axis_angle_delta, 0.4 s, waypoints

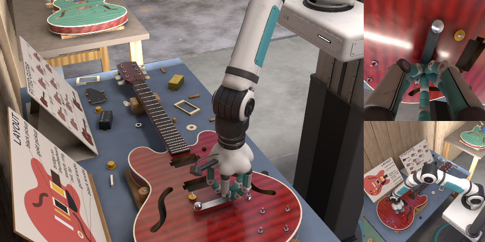R 546 332 100, 0 0 -100, -64 -76 0, 5, tips 0 -9 143, 9 -2 144, 5 9 143, -7 10 145, -10 -7 145. Base. Camera 897 971 802, -29 -77 -56, -93 37 -3

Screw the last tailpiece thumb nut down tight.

position: -0.2 0.1 -0.3; rotation: -0.27 0.37 -0.89 0.3; gripper: 0.5; thumb: 0.0 -0.3 0.1; index: 0.0 -0.1 -0.1; middle: 0.2 0.0 0.0; ring: 0.1 -0.1 -0.1; little: 0.2 0.4 -0.2
base: 0.0 0.0 0.0
